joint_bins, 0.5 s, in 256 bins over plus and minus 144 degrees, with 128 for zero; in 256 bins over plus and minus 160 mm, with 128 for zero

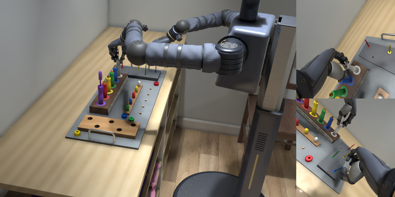R joints 64 64 -75 125 -134 56 -133, 503 -193 103, 12 5 -99, 92 38 13, 12, tips 18 28 106, 17 67 108, 6 43 74, -10 40 66, -22 39 59. L joints 87 15 -89 81 56 -68 56, 635 -18 138, 1 4 -100, -96 27 0, 16, tips 15 -32 124, 23 -63 125, 5 -61 125, -10 -41 57, -22 -41 51. Torso joints 676. Base. Camera -101 1437 854, 31 -81 -50, -92 -39 5

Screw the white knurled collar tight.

128 128 128 128 128 128 128 34 128 128 128 128 128 128 128 128 128 128 128 128 128 128 128 128 129 128 128 132 132 119 1 128 128 128 128 128 128 128 128 128 128 127 127 128 128 128 128 128 128 128
